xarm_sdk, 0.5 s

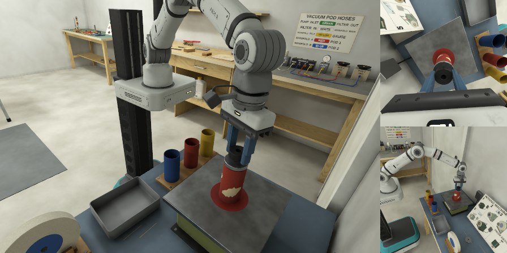R 657 -332 266, 0 0 -100, -92 39 0, 40. Base. Camera 791 -710 549, -51 70 -50, 79 61 5
arm.set_servo_cartesian([656.6, -332.1, 265.7, -179.9, 0.2, -113.1])
arm.set_gripper_position(311)
base.move(0.0, 0.0, 0.0)

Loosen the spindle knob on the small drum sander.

arm.set_servo_cartesian([655.6, -332.7, 266.3, -179.4, 0.4, -136.8])
arm.set_gripper_position(396)
